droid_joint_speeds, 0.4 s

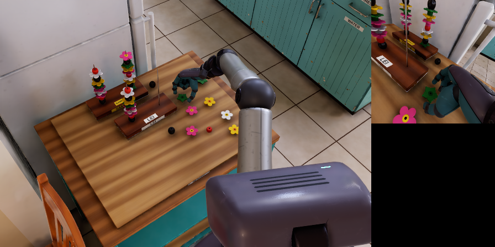R joints 38 65 10 53 41 60 -68, 667 -215 38, -10 37 -93, 94 34 3, 32, tips 15 14 124, 15 78 125, 6 44 74, -10 40 66, -21 39 59. Torso joints 665. Base. Camera -91 335 1141, 47 -35 -81, -58 -82 2

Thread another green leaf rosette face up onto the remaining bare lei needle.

[0.00, 0.01, 0.00, 0.00, 0.00, -0.01, -0.01, 0.78, 0.000, 0.011, 0.000, 0.000, -0.017, 0.000, 0.000, 0.000, 0.000, 0.000, 0.000, 0.000, 0.000, 0.000, 0.000, 0.000, 0.000, 0.000, 0.000]
